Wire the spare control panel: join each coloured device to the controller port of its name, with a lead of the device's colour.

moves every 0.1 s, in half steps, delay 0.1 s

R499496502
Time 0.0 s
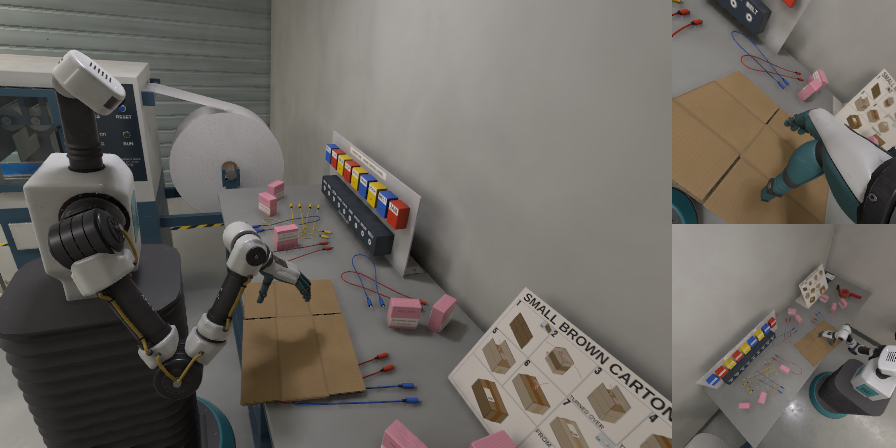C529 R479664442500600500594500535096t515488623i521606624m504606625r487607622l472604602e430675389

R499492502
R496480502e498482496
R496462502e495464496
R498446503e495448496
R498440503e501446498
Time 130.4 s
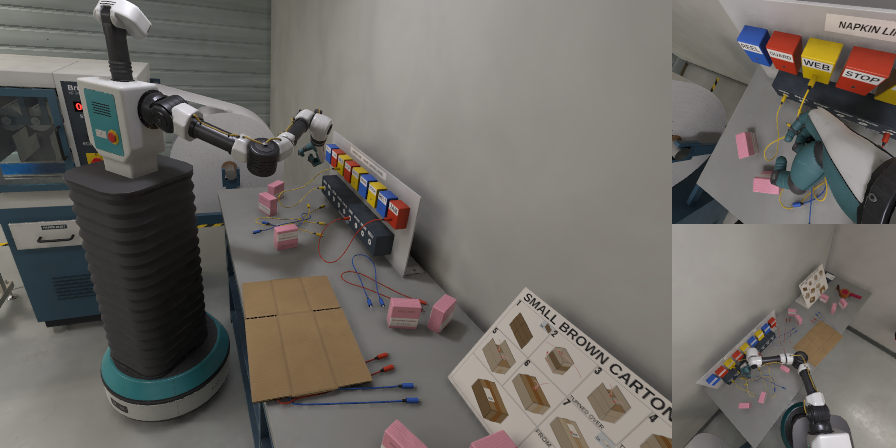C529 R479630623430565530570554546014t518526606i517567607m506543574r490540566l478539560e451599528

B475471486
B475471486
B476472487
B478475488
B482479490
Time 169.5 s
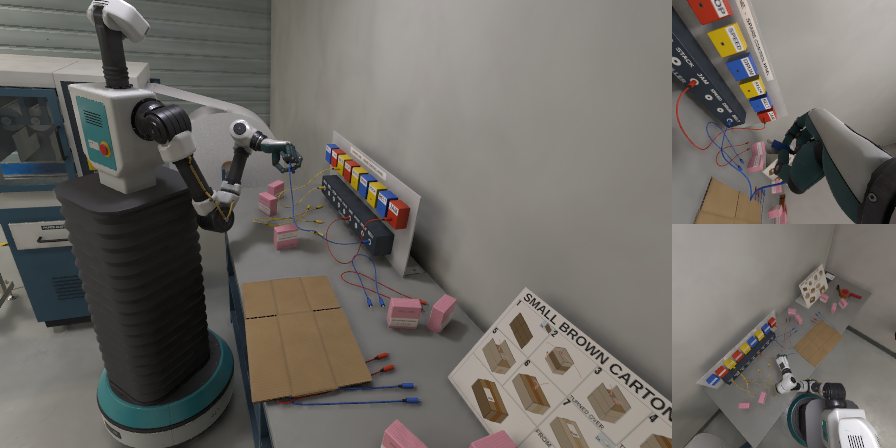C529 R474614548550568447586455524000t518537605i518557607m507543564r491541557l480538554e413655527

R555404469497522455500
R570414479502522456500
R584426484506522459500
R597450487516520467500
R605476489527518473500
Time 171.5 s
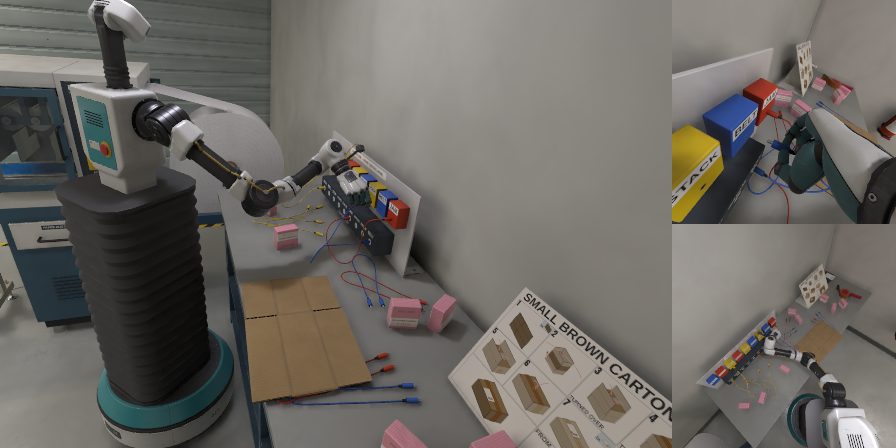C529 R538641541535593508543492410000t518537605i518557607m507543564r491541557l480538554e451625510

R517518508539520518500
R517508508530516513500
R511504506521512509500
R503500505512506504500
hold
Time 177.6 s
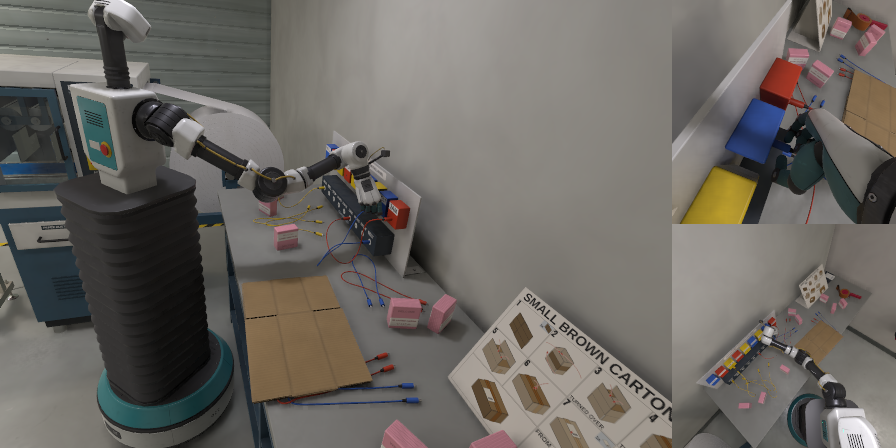C529 R548646547524590536532528409012t517527606i518567607m507543568r491541560l479538556e456617520

Ri500499501
R496492499498500499500r500501503
R489468494495502491500i500499500r500500502l500500501
R480442497489504479500
R459434524485506468500r500500501
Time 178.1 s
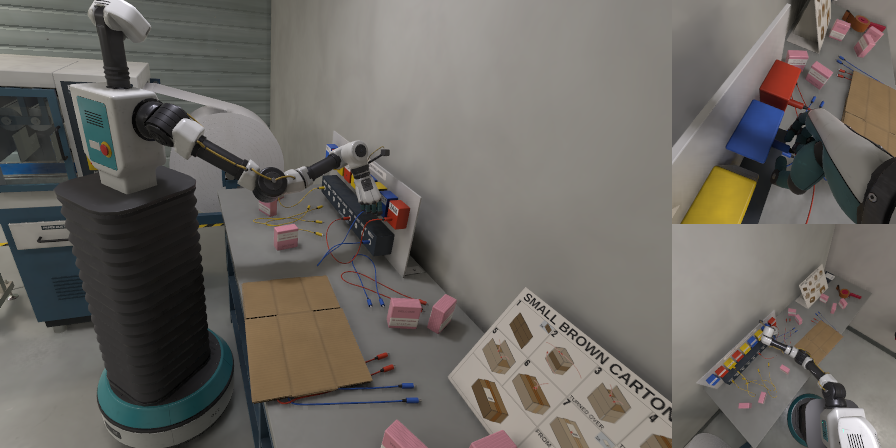C529 R548644546526590535532526409013t517527606i517567608m507543574r490540565l479539559e456618519

R438448560486506463500
R426492584489508469500
R426536592493510477500
R427568587495512486500
R426576579496514492500
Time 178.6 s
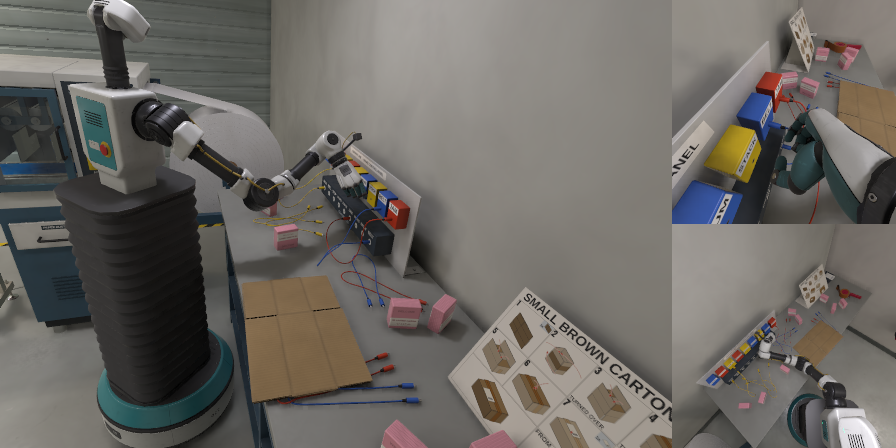C529 R535637559551583523530508405013t517527606i517567608m507543574r490540566l479539560e447630526

R424578570498516496500
R423582566498516499500
R422582561497516500500
R422584558496518502500
R423586549498520503500
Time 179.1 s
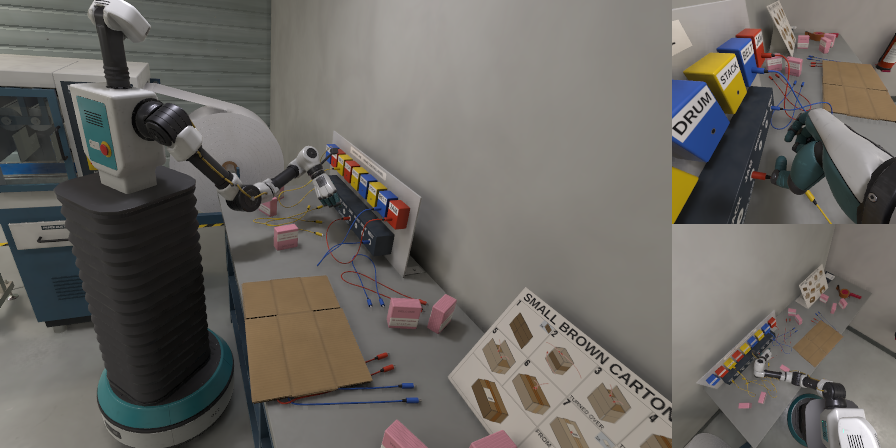C529 R516658577556582513517504402013t517527606i517567608m507543574r490540566l479539560e429642544

R429586539497522508500
R441582520497524513500
R459570504498524516500
R477556487499524517500
R489538481499520517500
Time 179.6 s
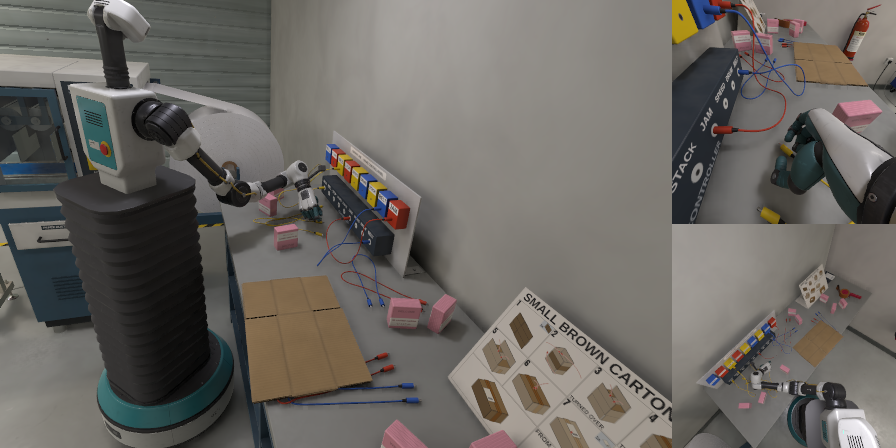C529 R500680585551586500497501400013t517527606i517567608m507543574r490540566l479539560e419643556

R497518485499512512500
hold
R497496498
hold
hold
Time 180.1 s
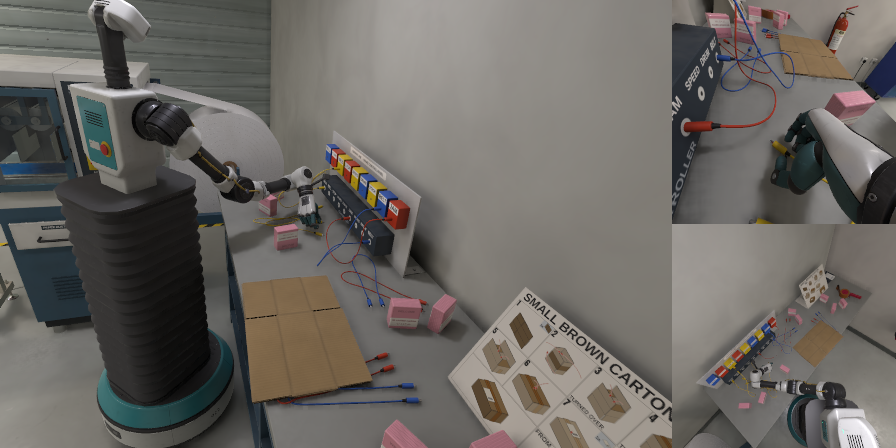C529 R499686582543590494487500401013t517527606i517567608m507543574r490540566l479539560e422640558

R499514492502502501500
R501532486503504500500
R501536483501504498500
R499526489
R496518492
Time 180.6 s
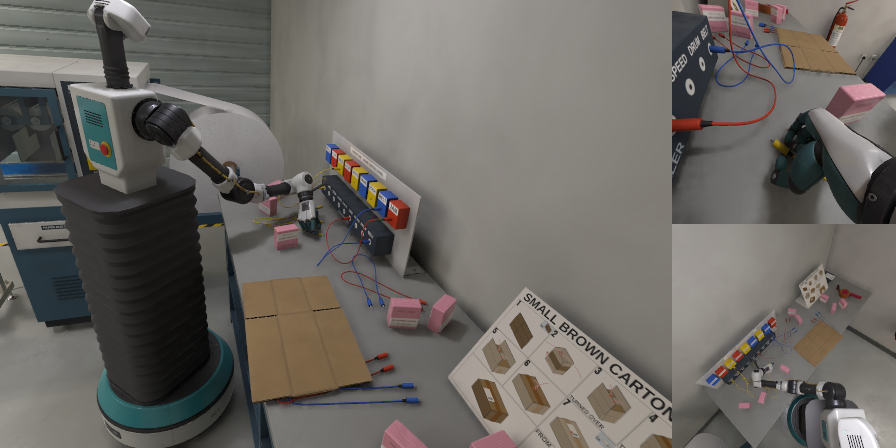C529 R499692580544590494485501401013t517527606i517567608m507543574r490540566l479539560e422640557

R495514493
R495508493
R497504498
hold
R498500499
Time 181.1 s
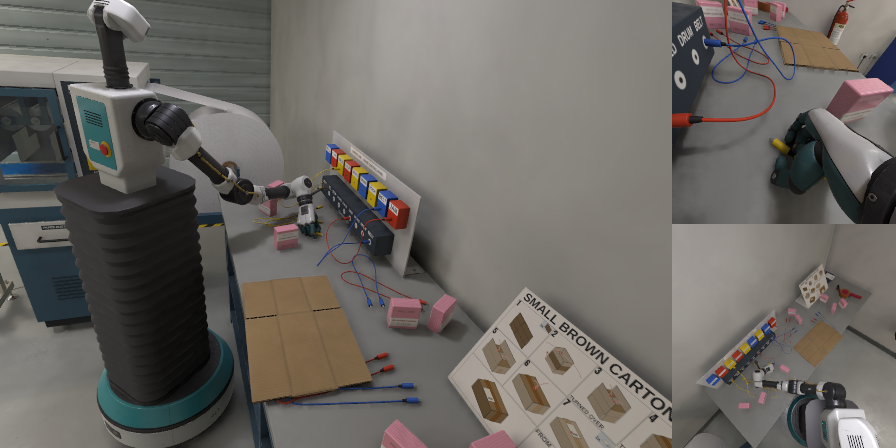C529 R499695579544590494485501401013t518527606i517567607m507543574r490540566l479539560e422641556

hold
Rt499500501
hold
Rt500505501i500496501
Rt500505500
Ri500495500
Ri501495500
Ri501495500
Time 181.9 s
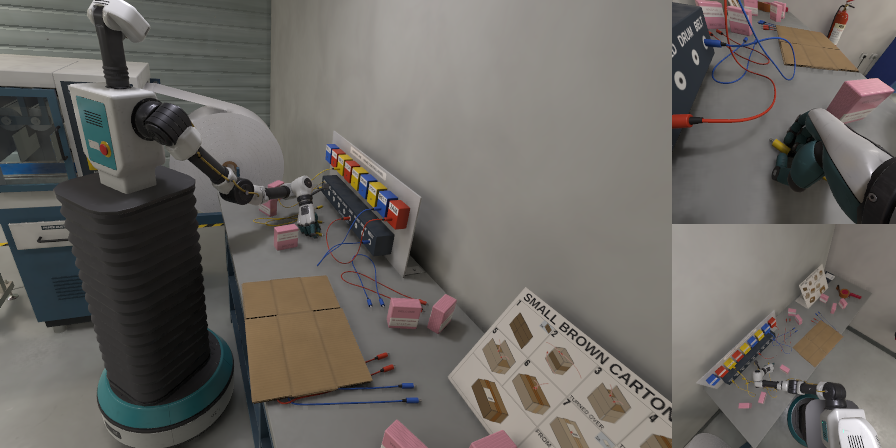C529 R499695578544590494485501401006t518532606i518562607m507543574r490540566l479539560e422641556

Rt500498500i501496500
Rt499496500i500496500
Rt500509496i501492495m500500499r500500499l500500499
Rt502521490i503483489m500500497r500500497l501500497
Rt504528483i506478482
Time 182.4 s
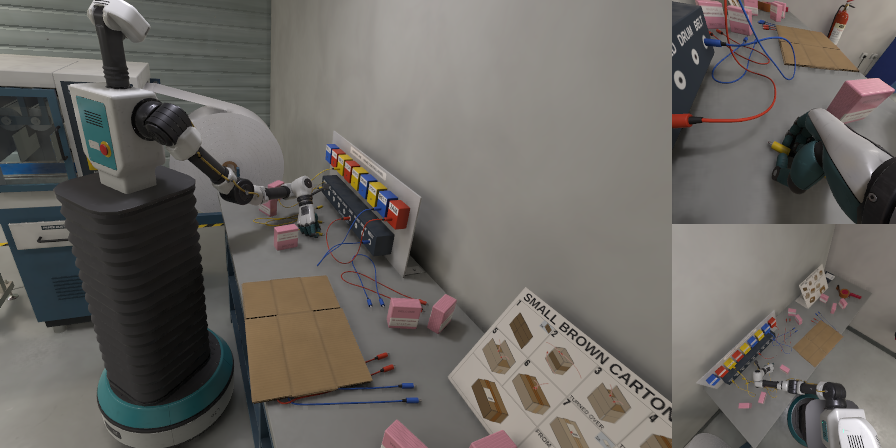C529 R499695578544590494485501401001t518533605i519556606m507543573r490540565l478539559e422641556

Rt504525485i505478483m500500497r500500497l501501497
Rt504526484i506476482m500500497r500500497l501500497
Ri506476481m500500497l500500498
Rt504525483i506475480m500500497r500500497l500500498
hold
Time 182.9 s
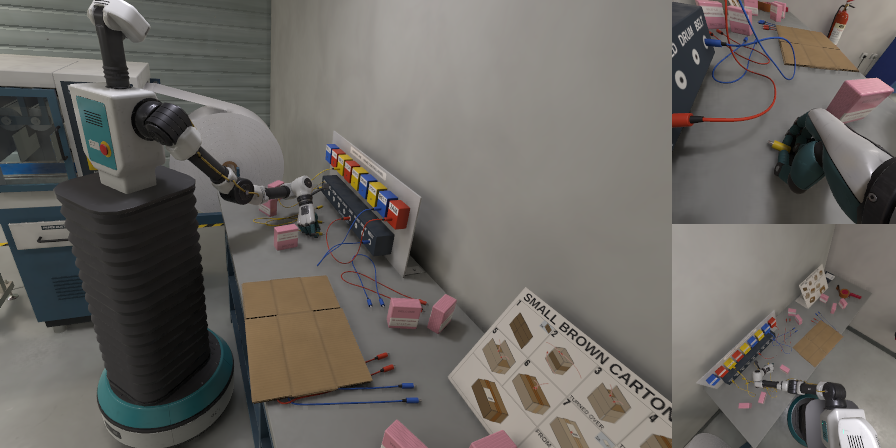C529 R499695579544590494485501401000t517536605i519557607m507543568r490540560l479539554e422641556

Rm500500497r500501498l501499500
hold
hold
hold
Rt504524483
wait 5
R498488496504494495500
R499474494506486489500
R494446501506476482500
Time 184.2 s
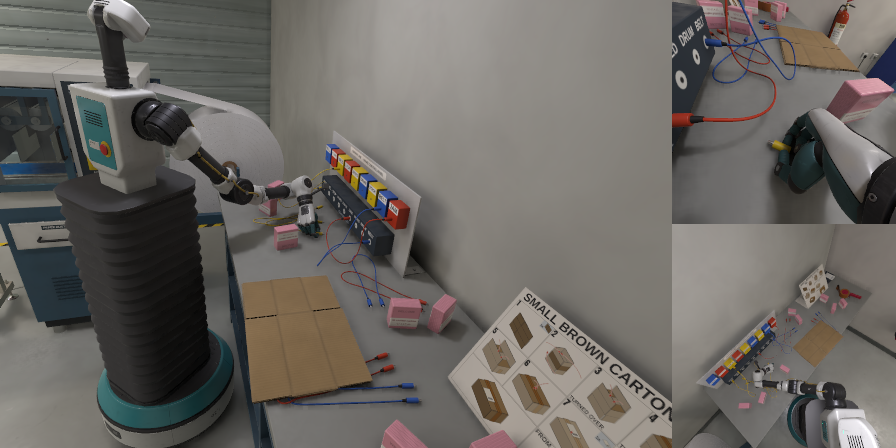C529 R499695579544589495487502401000t517537605i519557608m507543565r491541559l479538554e421642555

R483420509506472477500
R467402520504472475500
R459392526503476474500
R458388531501480476500
R459388529499484479500
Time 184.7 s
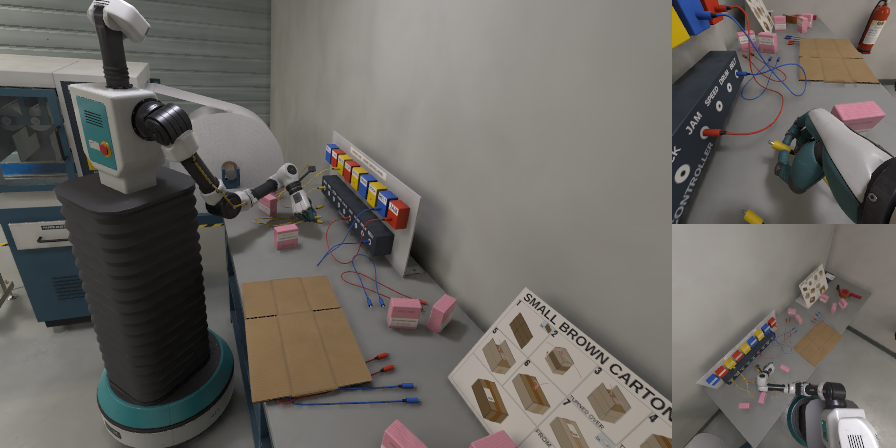C529 R495675582559580511510507401000t517537605i519557608m507543565r491541559l479538554e411651545

R463388527498486480500
R466388527498488480500
R470386525499490482500
R475382526498492483500
R479382524497492485500
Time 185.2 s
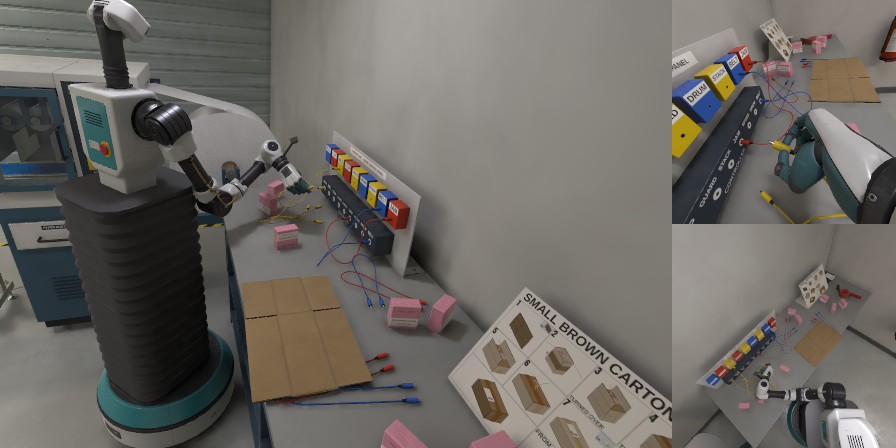C529 R487647589570569518523503403000t517537605i519557608m507543565r491541559l479538554e403651552

R481382524495492486500
R484382523497494488500
R490382523497496488500
R493380522499496489500
R495382519497496490500
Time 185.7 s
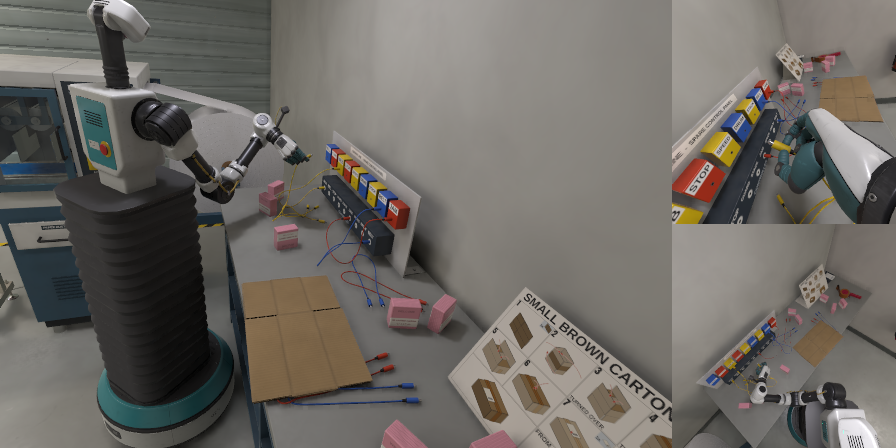C529 R483617596577561521528497404000t517537605i519557608m507543565r491541559l479538554e403643565

R498382519496496492500
R501380518496498492500
R503380515497498490500
R505380514497498490500
R507380511496498492500
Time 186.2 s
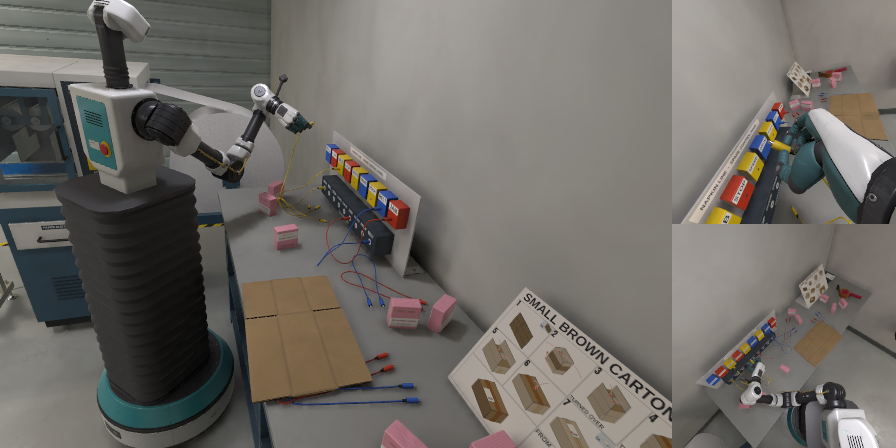C529 R484587601580556521530492405000t517537605i519557608m507543565r491541559l479538554e409628580

R507378511495500493500
R507378508495500493500
R505378507495500493500
R505378504496500492500
R502378501495500493500
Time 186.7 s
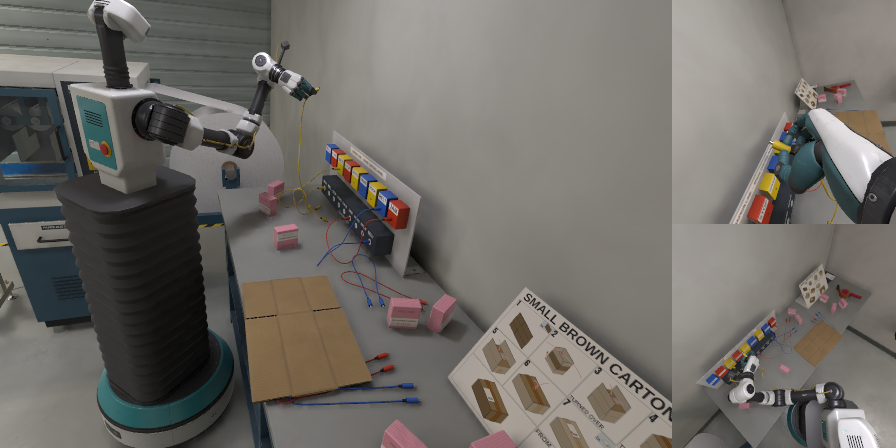C529 R486557603583552519530486406000t517537605i519557608m507543565r491541559l479538554e417606590

R497380498495500493500
R489380494493500492500
R481386492492500494500
R475396490492502494500
R469416488494504495500
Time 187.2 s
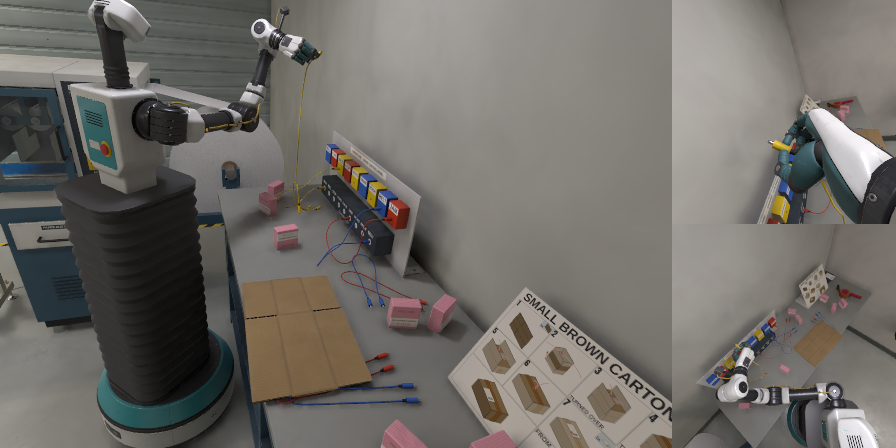C529 R486527603586549515528480406000t517537605i519557608m507543565r491541559l479538554e420582594

R467438487492504497500
R476466491
hold
hold
hold
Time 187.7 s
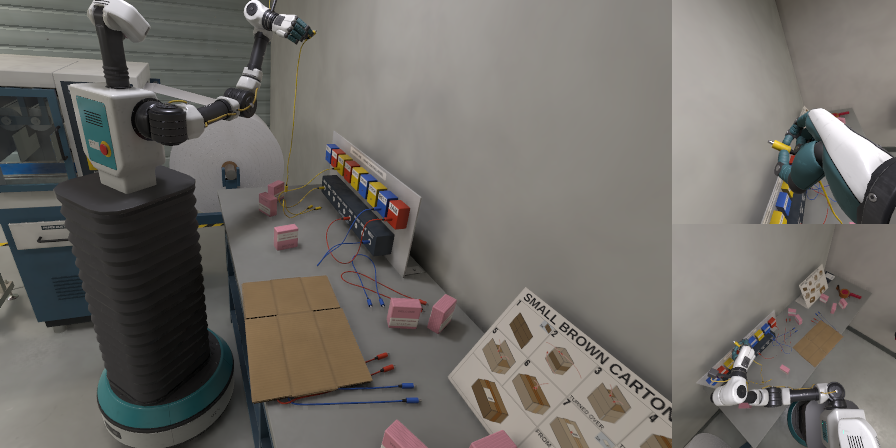C529 R481514600587548511526474407000t517537605i519557608m507543565r491541559l479538554e418572594

hold
hold
R494496498
hold
hold
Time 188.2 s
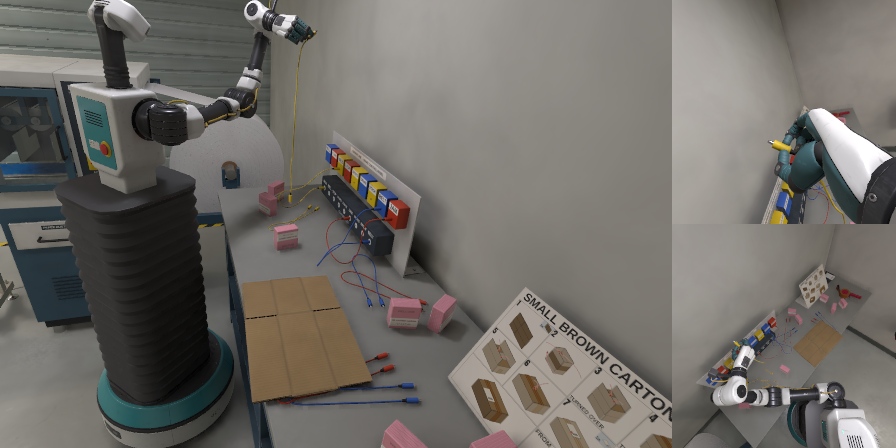C529 R481514600587548511526475407000t517537605i519557608m507543565r491541559l479538554e418572595

hold
hold
hold
hold
hold
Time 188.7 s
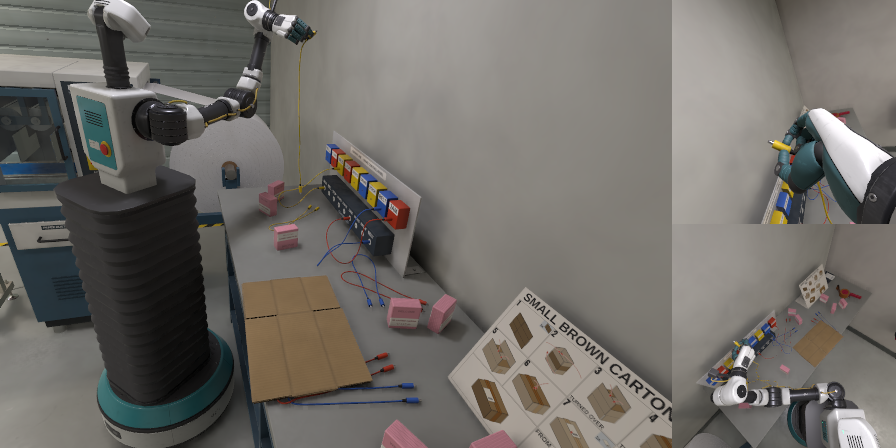C529 R481514600587548511526475407000t517537605i519557608m507543565r491541559l479538554e418572595

hold
hold
hold
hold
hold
